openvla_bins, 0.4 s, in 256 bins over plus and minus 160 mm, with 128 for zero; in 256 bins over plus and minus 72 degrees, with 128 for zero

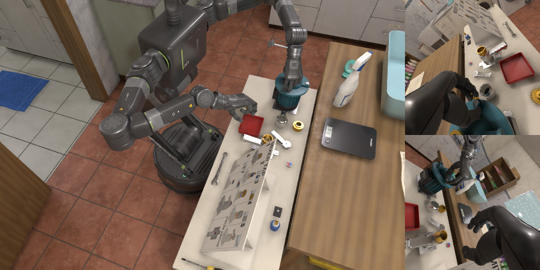R 168 -75 1153, 47 64 61, 82 -58 -2, 35, tips 15 22 124, 23 72 126, 6 72 125, -10 40 66, -21 39 59. L 377 -220 1349, 4 56 82, 8 -82 56, 20, tips 16 -29 124, 24 -64 126, 6 -64 126, -10 -41 65, -22 -40 58. Base. Camera 1976, -4 -57 -82

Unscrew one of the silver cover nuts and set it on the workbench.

128 128 128 128 128 128 95 128 128 128 128 128 128 128 128 128 128 128 128 128 128 128 128 128 130 132 172 192 55 128 128 128 128 128 128 128 128 128 128 128 128 128 129 129 128 128 128
